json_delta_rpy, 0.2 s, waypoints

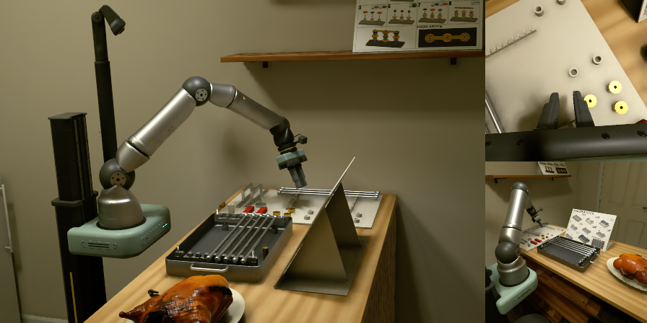R 574 360 105, 38 -18 -91, -41 -91 0, 20. Base. Camera 1052 -1712 690, -31 92 -23, 95 31 -4

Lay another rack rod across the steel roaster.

{"arm": {"position": {"x": 16.2, "y": 47.3, "z": 0.0}, "rotation": {"roll": 0.0, "pitch": 0.0, "yaw": 8.0}}, "base": {"forward": 0.0, "left": -0.4, "turn_left": 0.0}}
